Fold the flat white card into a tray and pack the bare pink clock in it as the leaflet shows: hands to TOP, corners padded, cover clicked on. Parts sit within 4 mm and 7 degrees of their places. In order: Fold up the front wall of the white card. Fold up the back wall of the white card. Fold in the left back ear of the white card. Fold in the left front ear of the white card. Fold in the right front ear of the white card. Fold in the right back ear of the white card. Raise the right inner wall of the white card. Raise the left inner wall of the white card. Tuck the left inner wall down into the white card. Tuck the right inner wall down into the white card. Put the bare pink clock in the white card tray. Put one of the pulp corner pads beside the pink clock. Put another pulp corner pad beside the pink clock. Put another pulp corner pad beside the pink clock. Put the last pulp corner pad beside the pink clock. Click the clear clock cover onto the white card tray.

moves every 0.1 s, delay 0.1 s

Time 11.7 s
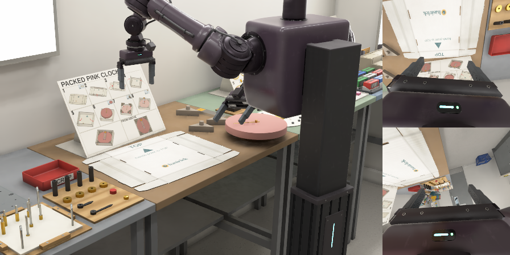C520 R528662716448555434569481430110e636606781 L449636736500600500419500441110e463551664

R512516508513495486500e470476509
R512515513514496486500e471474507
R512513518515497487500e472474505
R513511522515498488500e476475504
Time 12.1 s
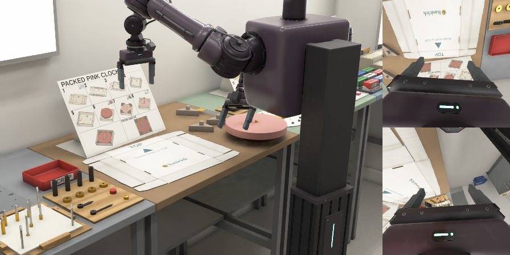C520 R533669720467576444569479431110e623596785 L449636736500600500419500441110e463551664

R513509524515499489500e479475501
R512507526516500490500e478473499
R511504528515501490500e480475498
R510501528514501491500e484478498
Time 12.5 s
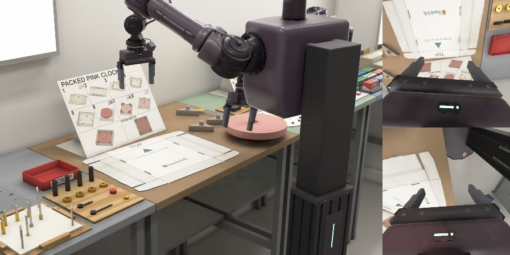C520 R539674732484592466567485427110e614585786 L449636737500600500419500441110e463551664

R510500527514501493500e487480497
R509498526513501494500e486480495
R509497523511502494500e488482495
R508496521510502495500e491485496
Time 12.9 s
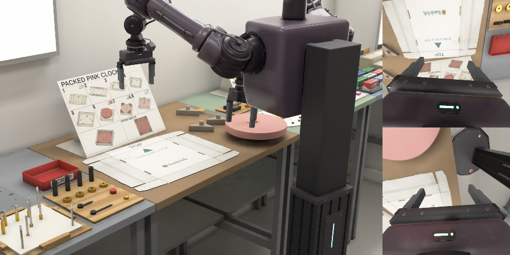C520 R542674744493599484564492424110e608575784 L449636736500600500419500441110e463551664

R507496519509502496500e492487496
R505496516507501497500e493489496
R504496512506501498500
R503496508504501499500
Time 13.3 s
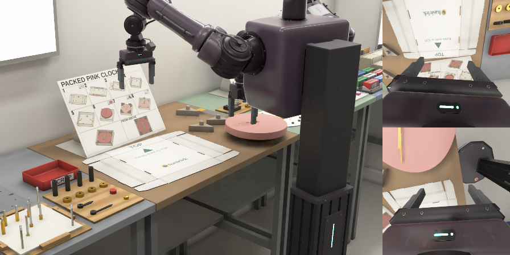C520 R545672752499600497562498421110e605569782 L449636736500600500419500441110e463551664

R503498504503500499500
hold
hold
hold
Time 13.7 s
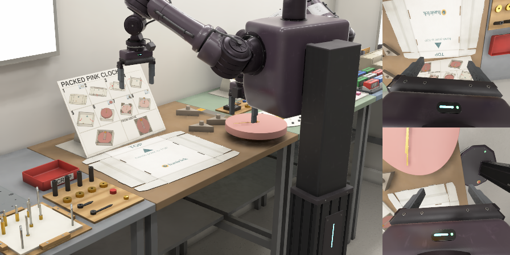C520 R545671754500600500562500421110e605568782 L449636736500600500419500441110e463551664

hold
hold
R502499499
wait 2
R491499491 L508508506500512500500
R479499483 L516518514500524500500
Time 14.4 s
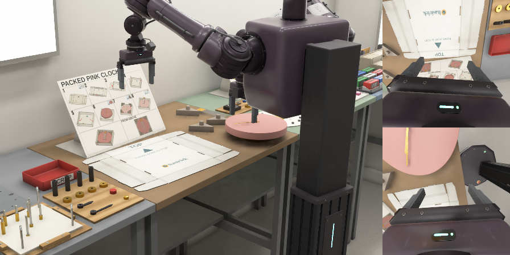C520 R546671754500600500562500421110e605568782 L449636736500600500419500441110e463551664

R469500477e461502490 L521527521500534500500
R463500473e456502486 L523531525500540500500e504514531
R461499470e455504482 L525533526500542500500e503521532
R461499469e457505480 L526533526501543500500e506522532
